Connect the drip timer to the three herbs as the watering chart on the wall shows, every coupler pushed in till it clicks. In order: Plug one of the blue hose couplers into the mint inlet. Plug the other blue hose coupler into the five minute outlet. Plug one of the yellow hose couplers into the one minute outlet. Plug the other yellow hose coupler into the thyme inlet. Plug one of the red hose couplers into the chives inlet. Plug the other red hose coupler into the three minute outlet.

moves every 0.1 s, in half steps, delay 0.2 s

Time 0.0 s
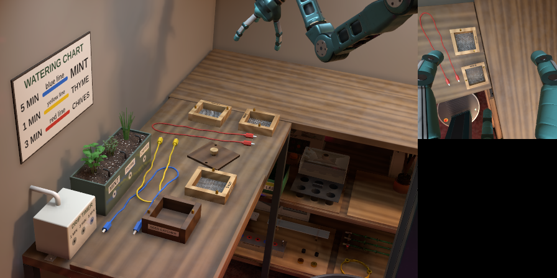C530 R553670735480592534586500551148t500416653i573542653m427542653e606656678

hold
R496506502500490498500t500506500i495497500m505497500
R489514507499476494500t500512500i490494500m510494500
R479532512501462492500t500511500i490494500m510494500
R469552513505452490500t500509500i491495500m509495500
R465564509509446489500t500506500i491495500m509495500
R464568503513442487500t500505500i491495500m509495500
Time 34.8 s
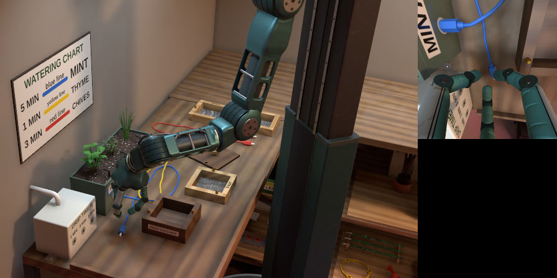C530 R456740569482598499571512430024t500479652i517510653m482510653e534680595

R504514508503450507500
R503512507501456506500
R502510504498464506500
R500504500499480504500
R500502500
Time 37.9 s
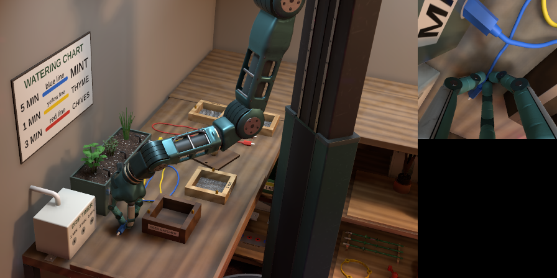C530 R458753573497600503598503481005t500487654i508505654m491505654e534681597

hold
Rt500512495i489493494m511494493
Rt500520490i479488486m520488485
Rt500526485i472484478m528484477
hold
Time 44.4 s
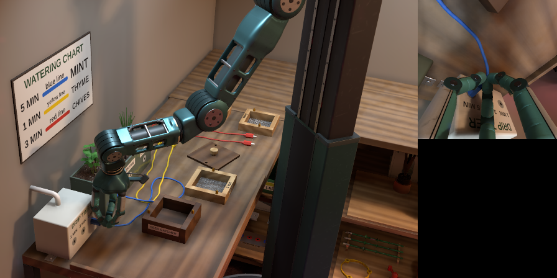C530 R447743559491596474490473404000t500489653i507504653m497502652e508669585

R502500497t500505496i495497495m501499496
Rt500496499i505503500m491505501
Rt500496499i507504500m489507502
Rm488507503
Rm493504502
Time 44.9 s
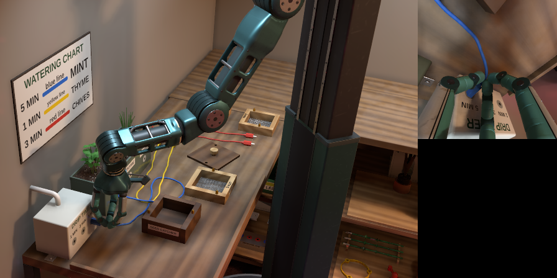C530 R447743558490596474490473404005t500486653i510506652m494503650e509670585

Ri501501500m498501500
R500498503
R507486505
R515474506t500497500i503502500m498501500
R523474509t500496500i504502500m497502500
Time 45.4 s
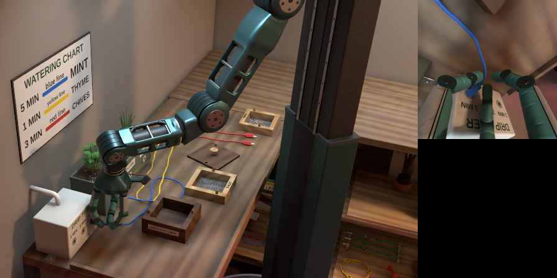C530 R448742559490596474490473404016t500483652i514508652m486508652e510671586

R527482514
R516490512
hold
hold
hold
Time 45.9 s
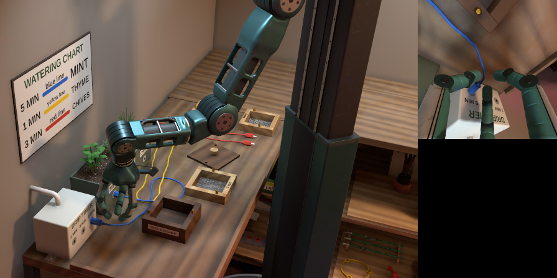C530 R452737561490596474490473404024t500480652i518510652m483510652e515674588

hold
hold
R513494509508504510500
R524486522515508520500
R536482540516510523500
R546480557511510520500
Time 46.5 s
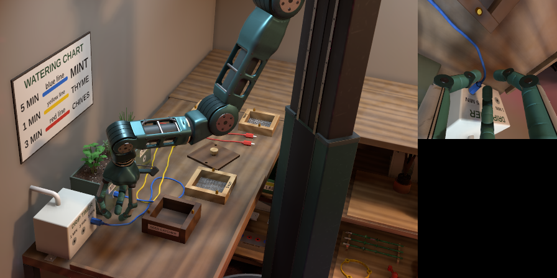C530 R454737563485596478489477403024t500479652i518510652m483510652e521676590

R552480576508512516500
R554480590508516513500
R555480600505518511500
R554482607503520507500
R551484612501520506500
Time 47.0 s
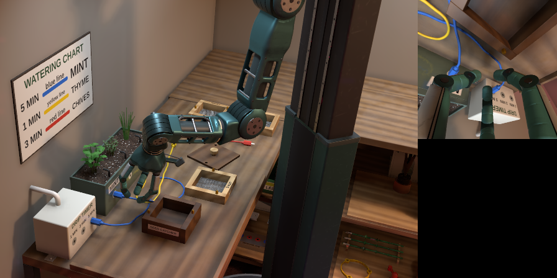C530 R465732579469594489482483403024t500479652i518510652m483510652e538681599

R545486613499522504500
R539488615496524502500
R531490620496526499500
R520494621496530499500
R510498622495534497500
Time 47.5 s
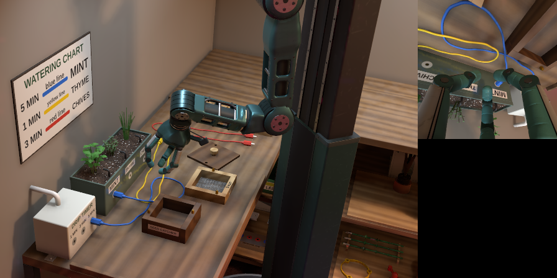C530 R478727610462593495464481409024t500479652i518510652m483510652e558682606

R499502624493538495500
R487506623492542494500
R474510624491548491500
R465512622491552491500
R459512618494556491500
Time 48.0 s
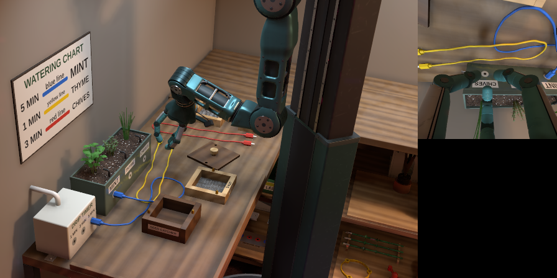C530 R481727643464593501436476427024t500479652i518510652m483510652e549682604

R459512610494560491500
R465510598497558493500
R475508588501554496500
R487504574501546498500
R496500558503538500500
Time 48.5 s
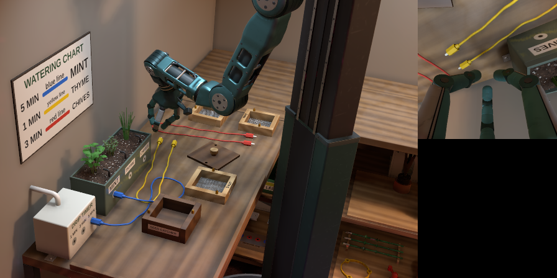C530 R471731677475596512405479476024t500479652i518510652m483510652e519674627

R501500533503522500500
hold
hold
hold
hold
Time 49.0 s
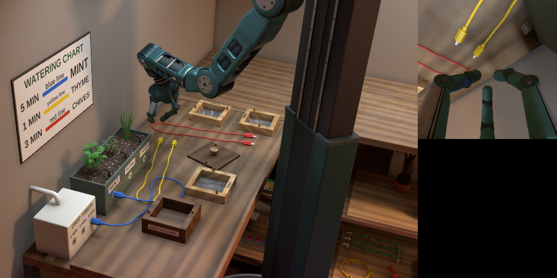C530 R470731688479596518402479498024t500479652i518510652m483510652e515670634

hold
R500510500e500510500
R500526500e500528500
R500540500e500540500
R500546500e500542500
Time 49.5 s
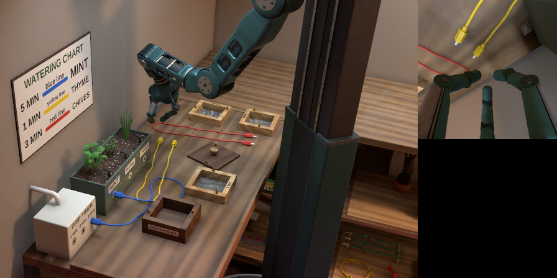C530 R470733687479596518402479497024t500479652i518510652m483510652e515673633

R500544500e500540500
R500534500e500540500
R500518500e500528500
hold
hold
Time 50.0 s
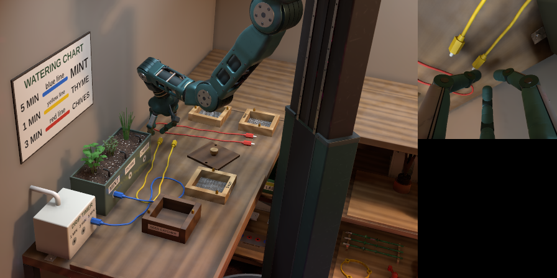C530 R470743687479596518402479497024t500479652i518510652m483510652e515682633

hold
hold
R503510478495504494500
R504520459486506485500
R503524465477506481500
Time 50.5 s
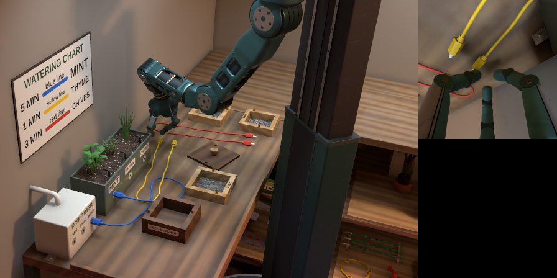C530 R470744687480596518402480498024t500479652i518510652m483510652e514683633

R499524480471506479500
R500524490480504486500
R500524497495502497500
R501522498
R501514498
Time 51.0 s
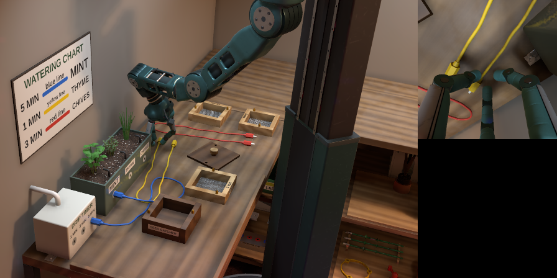C530 R471751680495600501400495505024t500479652i518510652m483510652e506675639

R501508498
Rt500501501i498499500m502499500
Rt500503501i496498500m504498500
R498506499500500500500t500503501
Rt500504500i496498500m504498500
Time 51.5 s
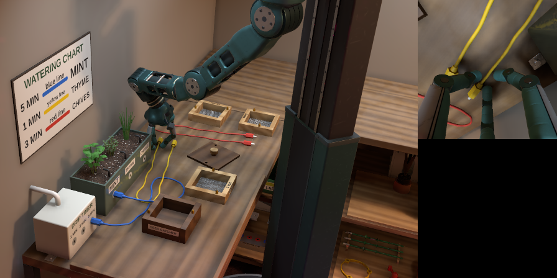C530 R471753680494600502400494505023t500481652i518510652m483510652e505675640

Rt500505500i496498500m504497500
Ri496498500m504497500
Rt500504501i496498500m505497500
Rt500504501i496497500m505497500
Rt500505500i495497500m505497500
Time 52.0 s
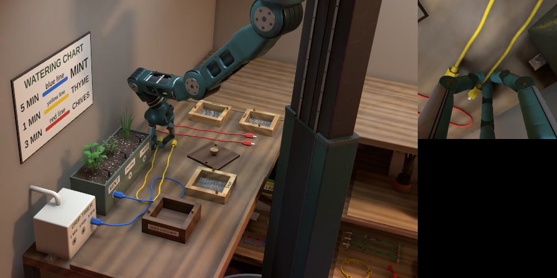C530 R471753680495600502400495505010t500486652i512507653m489507653e505675640

Rt500506499i494497499m506497499
Ri493496499m507496499
Rt500502499i492495498m508496498
Ri496498498m508495498
Rt500512495i486492492m514492492
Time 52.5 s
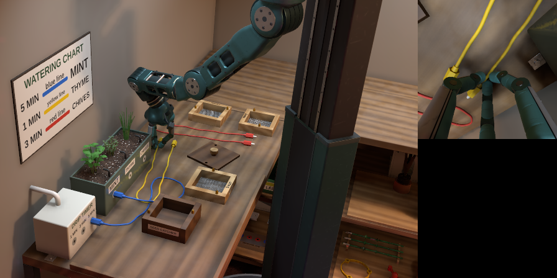C530 R471752680495600501400495505006t500487654i511506655m491505655e505675640

R500510500t500520490i478487484m522487483
Rt500527485i471483477m529483475
hold
hold
hold
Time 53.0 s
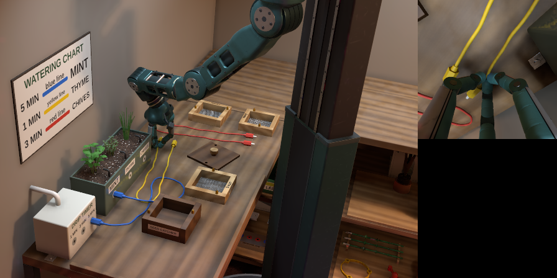C530 R471752680495600502400494505000t500488653i507504653m495503654e505675640

R504494498503488510500
R506476495507474517500
R511456488511464522500
R513446482513460526500t500525485i475485479m527484477
R515438472516456529500i474485478m528484476
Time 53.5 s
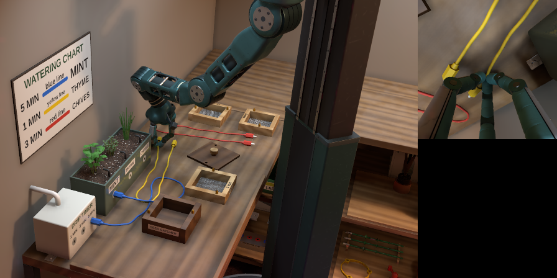C530 R471749679486599504401486492000t500488654i506503653m494503654e515683632

R515430462520452531500
R515426444523450531500t500526485
R515424430524450529500
R515428413522452528500
R513434399520452527500
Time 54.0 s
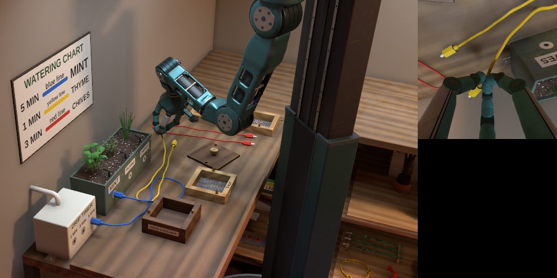C530 R474733671460591508418468453000t500488654i506503653m494503654e532692618

R509446389517458522500
R507458385515462518500
R502470382511466515500
R499480380506470512500
R494490376503474507500
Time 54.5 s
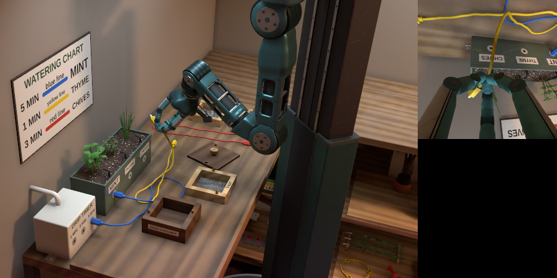C530 R476716643439579502452466419000t500488654i506503653m494503654e555695601

R491500377501476506500
R488510379499478502500
R485518379497480498500
R479526380495480497500
R476532381493482495500
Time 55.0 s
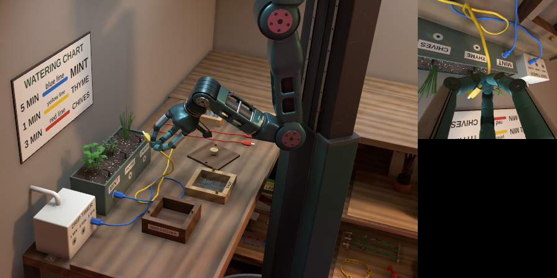C530 R474714606436576489476467409000t500488654i506503652m495503654e564693609

R474538384492484490500
R472542387492484487500
R468546389492486484500
R463548393491486481500
R458550397491486479500
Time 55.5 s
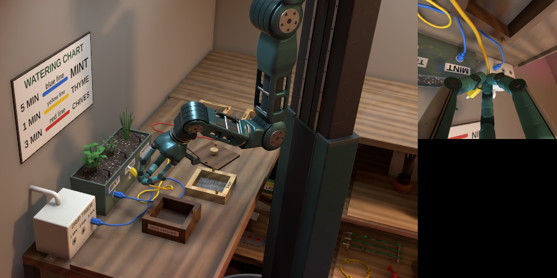C530 R468723578443579477487464408000t500488654i506503652m495503654e551695607

R454552402490488476500
R452550412490490473500
R452544422491490471500
R453536438494490471500
R454528451496492470500
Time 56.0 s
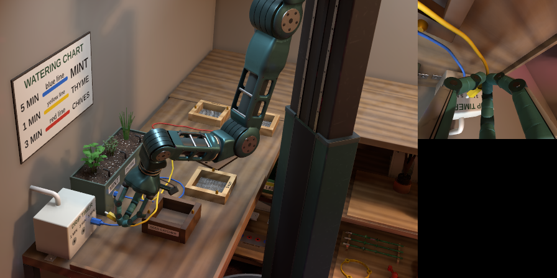C530 R456738547466587464488458410000t500489654i505503652m495503654e525690588

R459520464497494473500
R467512474499494477500
R480506486500496486500
hold
Rt500520488i479488484m523487482
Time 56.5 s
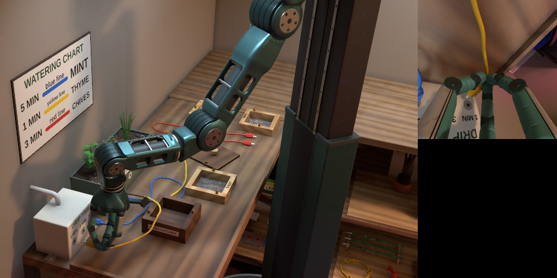C530 R446744536489591460484459410000t500489653i505503652m495503654e506679579

Rt500514493i486492491m515491489
Rt500513493i487493492m514492490
hold
hold
Rt500514493
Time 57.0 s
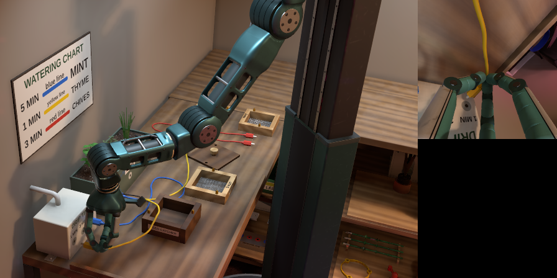C530 R446744536491591460484459410000t500488654i506503652m494503654e504678578

hold
hold
hold
hold
hold
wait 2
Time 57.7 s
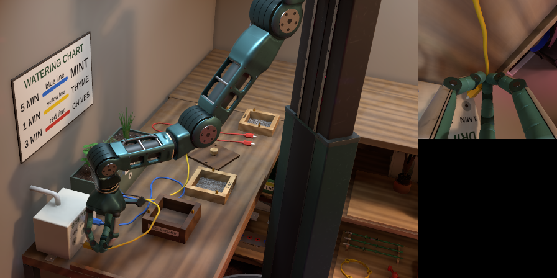C530 R446745536491591460484459410000t500488654i506503652m494503654e504678578

hold
hold
hold
hold
hold
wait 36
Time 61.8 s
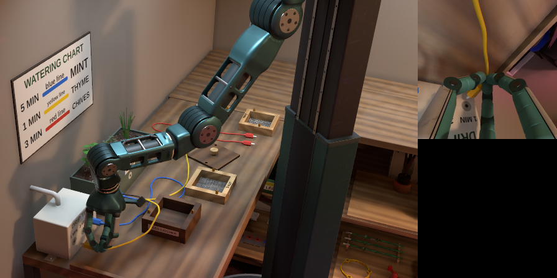C530 R446745536491591460484459410000t500488654i506503652m494503653e504678578

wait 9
R496496499500498500500
R491490499498496499500
R488488499498496499500
R490490500498496499500
R492494501
R492498501
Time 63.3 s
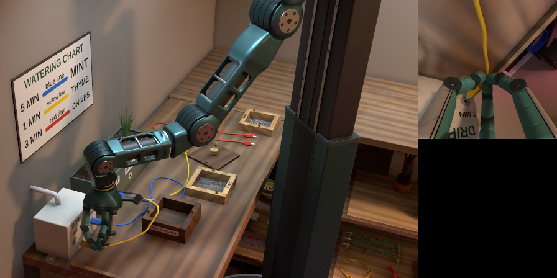C530 R444743536493591459486458410000t500488654i506503652m494503653e502676577

R492500501
R492500501
R493500503
R495500504
R495502504
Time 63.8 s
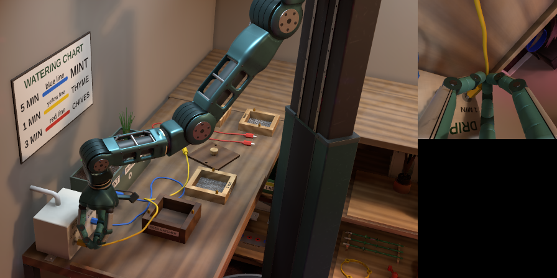C530 R442742536493591459487458410000t500488654i506503652m494503653e500675577

R496504502
R492502501t500516492i485491490m517490488
R489500502t500518490i482490487m520488485
Rt500521489i480488485m522487483
R492498504502500501500t500522488i477487483m525486481
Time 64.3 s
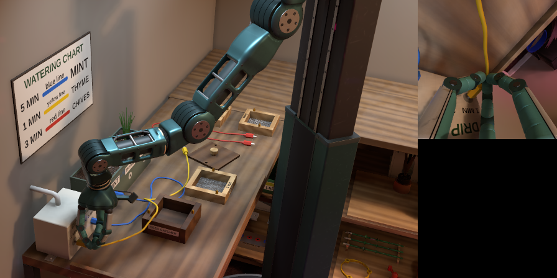C530 R441743536494591459487458410000t500488654i506503652m495503653e499674577

Rt500524486i475486480m527485478
Rt500525485i474485479m528484477
hold
R488500504500502503500
R484498506501502506500
R480498508501500508500
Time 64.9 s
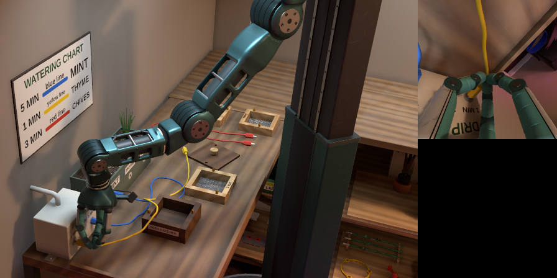C530 R441743537494591459487459410000t500488654i505503652m495503653e499674577

R480498508501500508500
R476496510501502508500
R470496511501502508500
R468496511503502510500
R465496512503504510500
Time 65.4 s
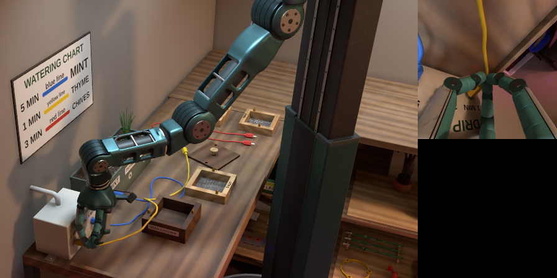C530 R440743537491591460489459409000t500488654i506503652m495503653e499674577

R472498512
hold
hold
R478498511
R484498508
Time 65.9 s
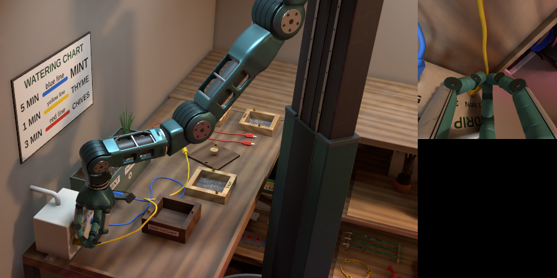C530 R439743537489591461491460409000t500488654i506503652m495503653e499674577

R491500506
R495500504
R502500501
R506502499
R504500498t500518489i482489485m519489484
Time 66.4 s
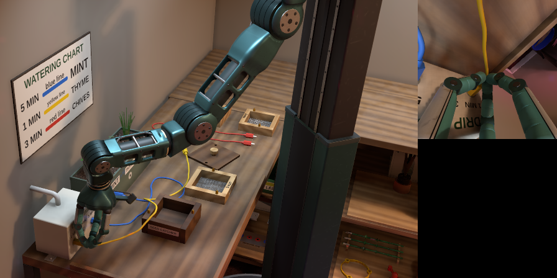C530 R439743537487591461490460409000t500488654i506503652m495503653e501676577

Rt500506495i496498495m504498494
R503500500t500497499i507504500m493504499
Rt500496499i509505501m491505500
R503500500t500496500i509505502m491505501
Rt500497500i505503501
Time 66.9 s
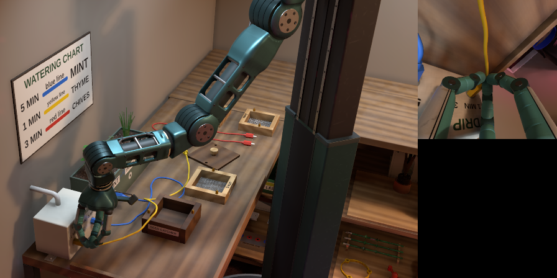C530 R440743537486591462490460409005t500486653i508505651m492505651e502676577

R500500500t500499500i501501500m498501500
R499498502
R508486506
R519474508t500497500i503502500m498501500
R525478506t500496500m497502500
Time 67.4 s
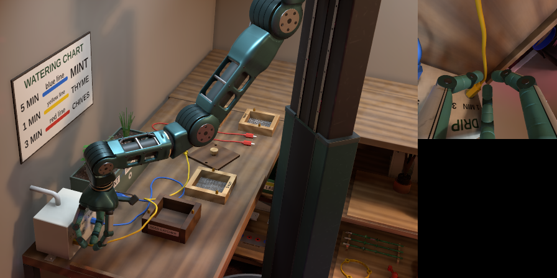C530 R440743537486591462490460409017t500483652i515508652m485509652e502676577

R530486502t500497500
R532492500
R530494499
R517496500
R507498500
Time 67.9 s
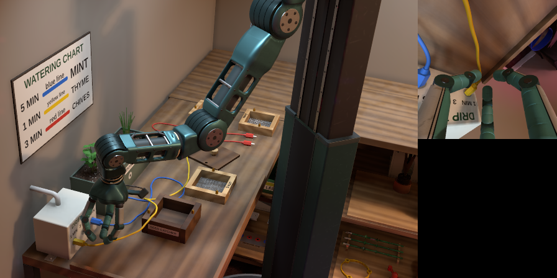C530 R448738538486591462490460409024t500480652i518510652m482510652e510682580

hold
hold
hold
R498490499e500488500
R500474500e500472500
R499458502e500460500
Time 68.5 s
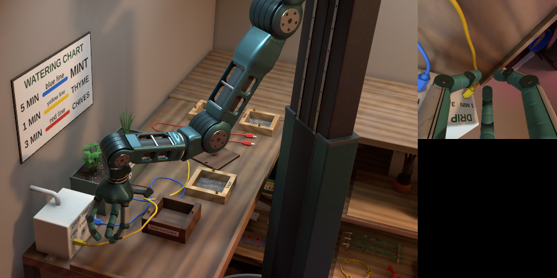C530 R449737538486591462490460409024t500480652i518510652m482510652e511682580

R499452502e500458500
R500450500e500458500
R500458500e502460501
R500474500e502462501
hold
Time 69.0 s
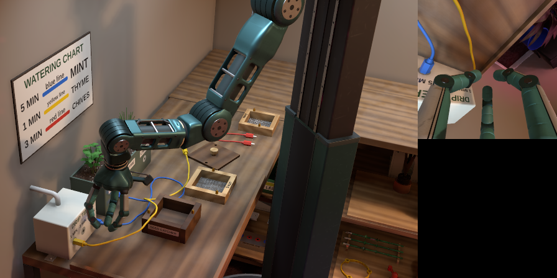C530 R449725538486591462490460409024t500480652i518510652m482510652e510671580

hold
hold
hold
R500498500
R502498504501500506500
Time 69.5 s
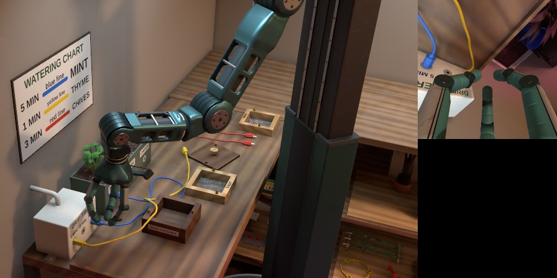C530 R449723538486591462490460409024t500480652i518510652m482510652e511668580

R510496517505506518500
R517494534509510526500
R524494556510514527500
R528496576510518524500
R528500593509520519500
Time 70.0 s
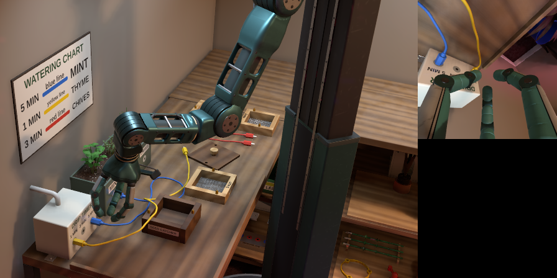C530 R451722544472590467491463408024t500480652i518510652m482510652e518672583

R528502606506522512500
R530502614505524506500
R529504618504524501500
R530506621504524498500
R531506620502526497500
